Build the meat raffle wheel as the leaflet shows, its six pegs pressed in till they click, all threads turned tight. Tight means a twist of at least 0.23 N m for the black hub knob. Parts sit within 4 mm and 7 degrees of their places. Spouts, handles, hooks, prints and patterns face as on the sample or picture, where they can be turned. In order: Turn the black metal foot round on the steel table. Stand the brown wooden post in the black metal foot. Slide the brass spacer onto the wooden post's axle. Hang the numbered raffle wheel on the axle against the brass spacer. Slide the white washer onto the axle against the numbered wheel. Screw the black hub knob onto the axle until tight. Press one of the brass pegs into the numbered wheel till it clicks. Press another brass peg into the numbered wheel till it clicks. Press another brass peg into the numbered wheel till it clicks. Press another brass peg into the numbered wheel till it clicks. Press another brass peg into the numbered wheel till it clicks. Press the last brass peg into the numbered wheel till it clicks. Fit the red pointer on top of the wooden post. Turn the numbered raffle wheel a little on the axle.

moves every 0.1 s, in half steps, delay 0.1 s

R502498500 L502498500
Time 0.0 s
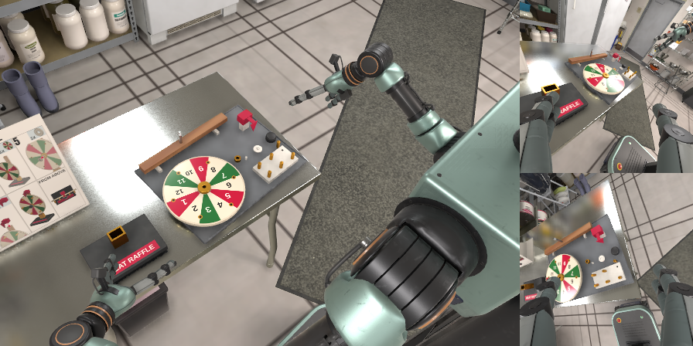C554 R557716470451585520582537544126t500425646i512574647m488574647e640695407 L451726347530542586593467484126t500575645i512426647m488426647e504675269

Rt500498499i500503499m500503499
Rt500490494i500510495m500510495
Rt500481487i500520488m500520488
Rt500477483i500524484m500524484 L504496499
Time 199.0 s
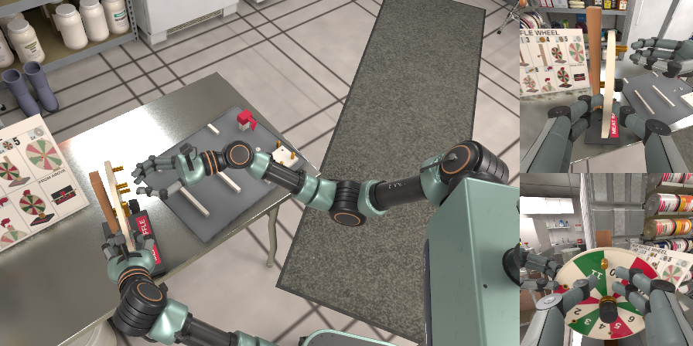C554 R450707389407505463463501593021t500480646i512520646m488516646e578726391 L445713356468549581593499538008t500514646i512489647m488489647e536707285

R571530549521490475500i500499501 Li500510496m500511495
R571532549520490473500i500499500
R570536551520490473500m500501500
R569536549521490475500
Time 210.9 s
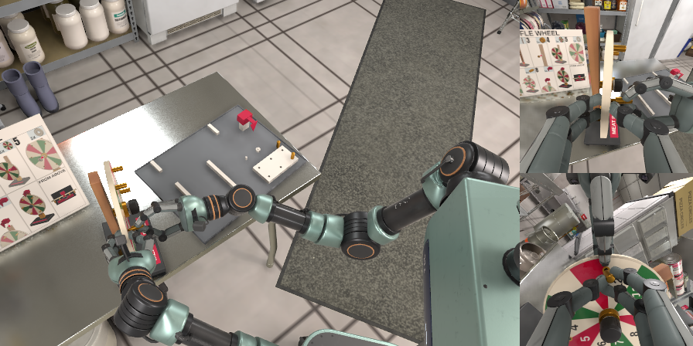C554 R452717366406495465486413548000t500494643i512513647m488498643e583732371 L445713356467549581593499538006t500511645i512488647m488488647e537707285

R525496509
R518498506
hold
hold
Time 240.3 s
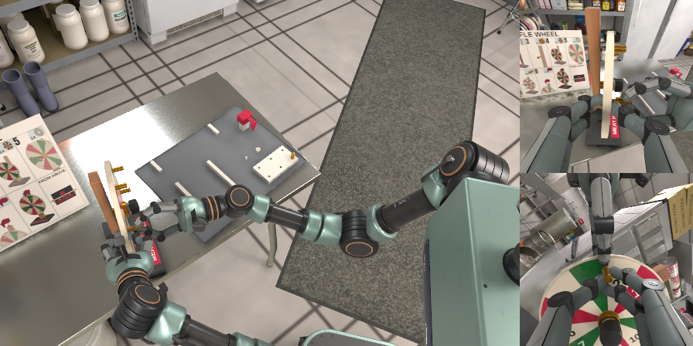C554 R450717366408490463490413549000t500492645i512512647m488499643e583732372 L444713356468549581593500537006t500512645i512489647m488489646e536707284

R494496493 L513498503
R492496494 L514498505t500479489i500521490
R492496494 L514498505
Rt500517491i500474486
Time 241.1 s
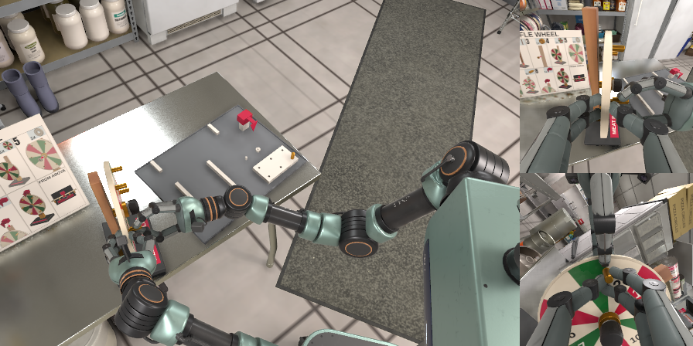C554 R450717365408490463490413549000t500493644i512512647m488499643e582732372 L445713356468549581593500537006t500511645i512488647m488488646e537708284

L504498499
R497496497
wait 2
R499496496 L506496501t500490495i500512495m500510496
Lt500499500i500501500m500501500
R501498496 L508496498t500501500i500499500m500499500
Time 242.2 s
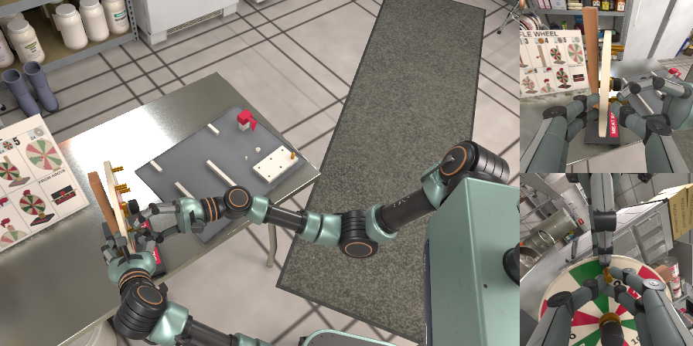C554 R450717365408490463490413549000t500492644i512512647m488499642e582732372 L445713355468549581593500536015t500515645i512483648m488483647e536708284

L510496500t500519501i500479498m500478499
L508496500i500486499m500486500
L509498502i500495500m500495500
L509498502m500501500
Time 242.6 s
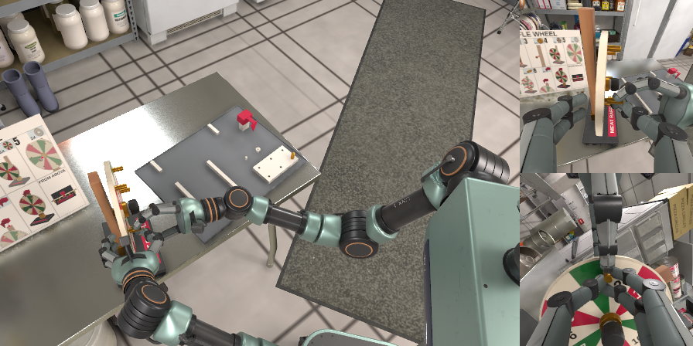C554 R450717365408490463490413549000t500492645i512512647m488498642e582732372 L447712356468549581593500536052t500533646i512464646m488464646e538709284

L509498502m500502500
L507498504
L506500507
L502504510
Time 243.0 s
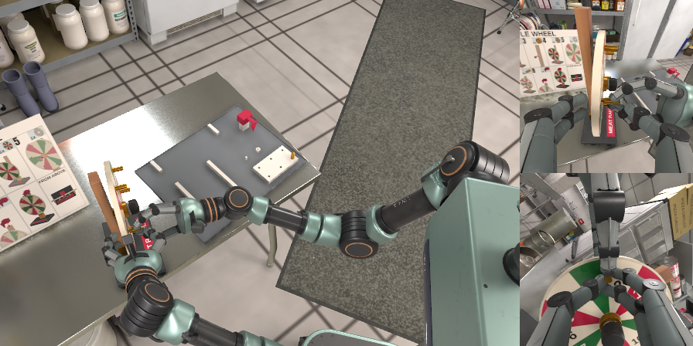C554 R450717365408490463490413549000t500492645i512512647m488498642e582732372 L448713357468549581593500536052t500535646i512466647m488466646e539709285

L499506513
L497506515
L497506513
L498504509
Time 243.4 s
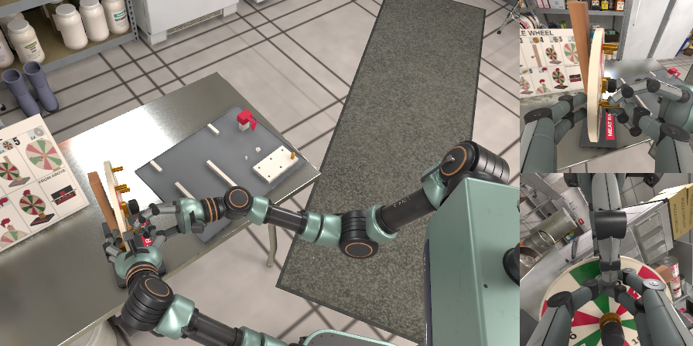C554 R450717365408490463490413549000t500492645i512512647m488498642e582732372 L447714360468549581593500536052t500535646i512466647m488466646e538708286

L499502506
hold
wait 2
Rt500522488i500469482m500489493 L501498498t500495500i500505500m500505500
R500498498t500524487i500468482m500488493 L500498498
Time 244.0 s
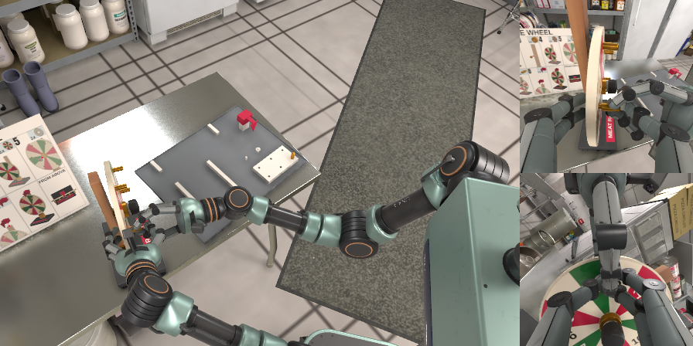C554 R450717365408490463490413549000t500492645i512512647m488498642e582732372 L447715361468549581593500536052t500535646i512466647m488466646e538707287

Rm500488493 Lt500494500i500505500m500505500
Ri500468481 L500498500t500494500i500505500m500505500
L500498500t500494500i500501500m500500501
R500496498 Lt500499500i500501500m500501500
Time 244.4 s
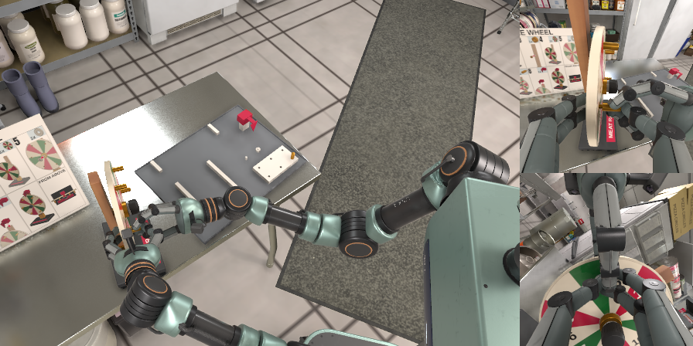C554 R449717365408490463490413549000t500493645i512511647m488497642e582732372 L446715361468549581593500536041t500529646i512470647m488470647e538707287

Lt500492497i500506498m500506498
R497496497 Lt500481493i500516496m500516496
R497496495 L504498501t500471487i500524492m500524492
R495496495 L506498501t500470486i500526491m500526491
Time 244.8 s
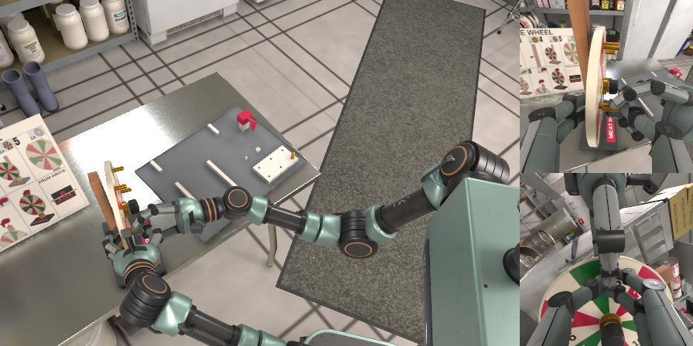C554 R449717365408490463490413549000t500493645i512511647m488497642e581731372 L446715361468549581593500536038t500526645i512471646m488471646e537707287

R495496495 L508498500t500471487i500527491m500526491
R495496497 L508496500m500525492
hold
R497496497 L511498502t500474489
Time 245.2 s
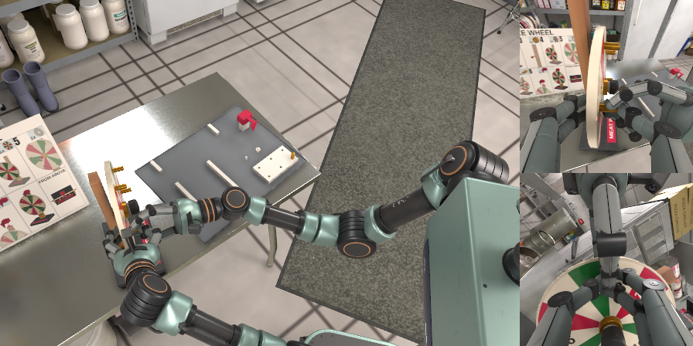C554 R448717364408490463490413549000t500493645i512511647m488497642e581731371 L446715361468549581593500537032t500522644i512473646m488473646e538707287

R500496498 Lt500475489i500526491m500526491
hold
R502498500 L508498500
R504498499
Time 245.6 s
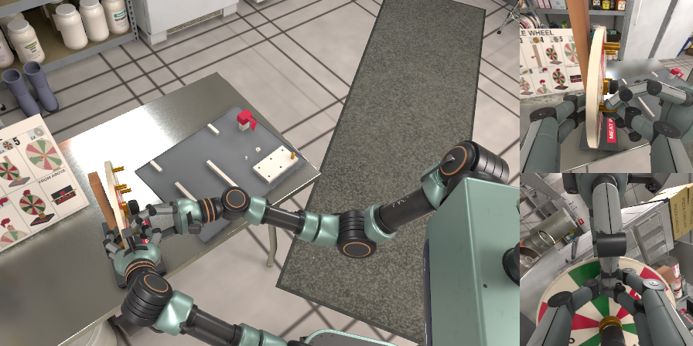C554 R448717364408490463490413549000t500493645i512511647m488497642e581731372 L446715361467549581593500537031t500521644i512473646m488473646e538707287

R506498501 L506498499
L503496497
L501496498t500474488
Li500525492
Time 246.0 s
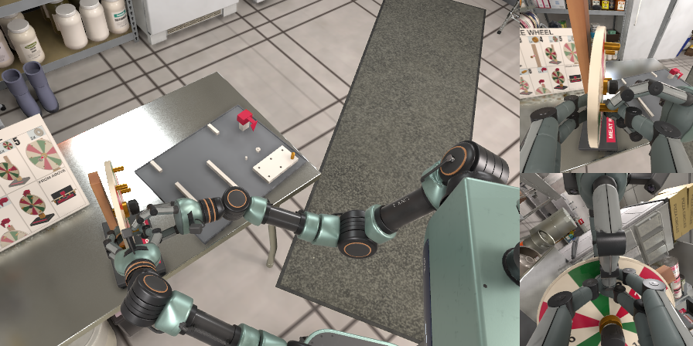C554 R449717364408490463490413549000t500493645i512511647m488497642e581731372 L446715361468549581593500537031t500522644i512474646m488474646e538707287

hold
R504498499 L501498498i500524492m500524492
hold
hold
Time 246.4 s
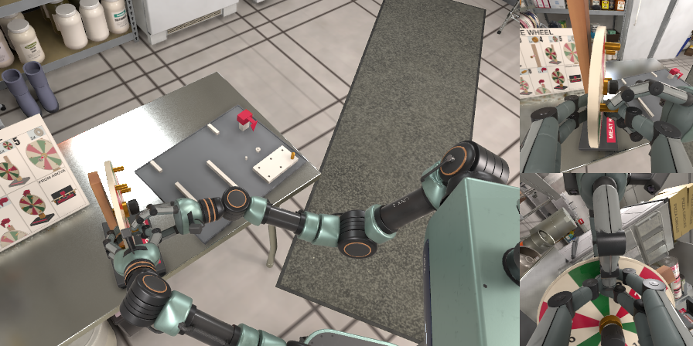C554 R449717365408490463490413549000t500493645i512511647m488497642e581731372 L446715361468549581593500537031t500523644i512474646m488474646e538707287

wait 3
Rt500522488i500470483m500491494 L503496497t500484494i500514496m500514496
Rt500516492i500474486m500495497 Lt500498500i500501500m500501500
R504498499t500512495i500477489m500498499 L505496497t500501500i500499500m500499500
Rt500510496i500479490m500499500 L507494496t500502500i500497500m500497500
Rt500509496i500481491m500501500 L506492490t500502499
Rt500508497i500483492m500501500 L507490486500502500500
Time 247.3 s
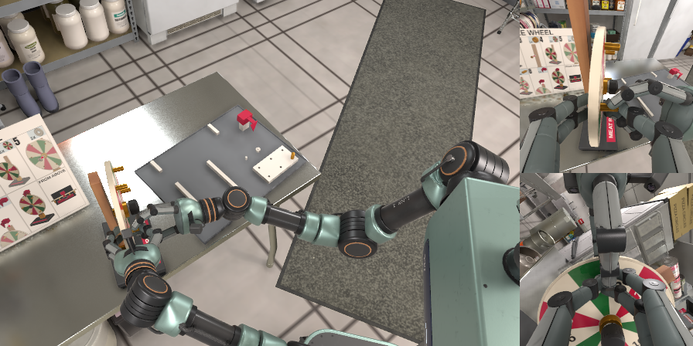C554 R449717365408490463490413549000t500492645i512512647m488499643e581731372 L447715361468549581593500537037t500526645i512471646m488471646e538707287

Rt500507497i500484493m500501500 L506490480
L502488481500502500500t500502500i500501500m500501500
Ri500485494m500501501 L498490482t500503501i500500501m500500501
Rt500506497 L497492486500502500500t500503501
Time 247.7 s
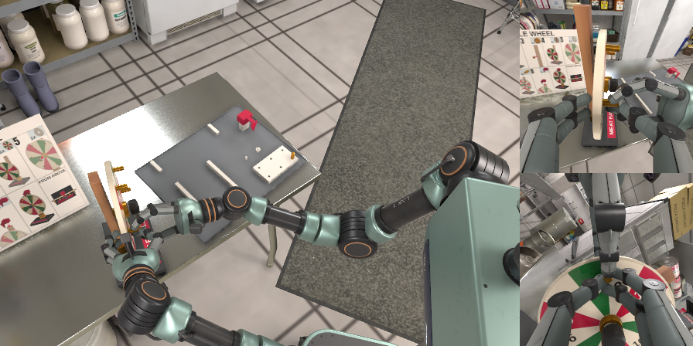C554 R449718365408490463490413549000t500491646i512512647m488500643e581731372 L447713357469549582594500535039t500527644i512471646m488471646e537708285

Ri500486494 L496496491
Rm500501500 L497496495
Rt500506498
hold
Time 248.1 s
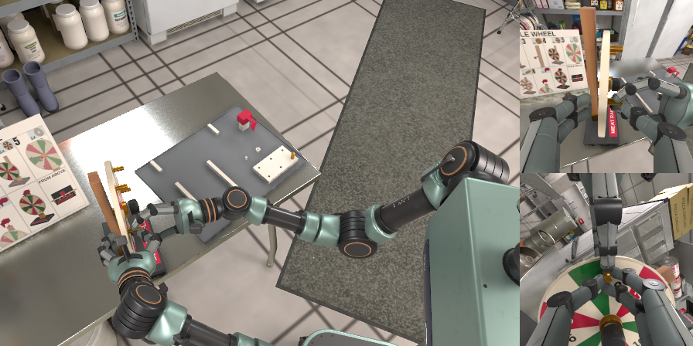C554 R449717365408490463490413549000t500491645i512512647m488501644e581731372 L445712356470549582594500535042t500530645i512471647m488471647e536707284

L501498498
hold
R501496498498500500500 Lt500496501i500505500m500505500
R502494500496500501500 Lt500490501i500506500m500511500
R500492502491500498500 L502496500t500495500i500506500m500506500
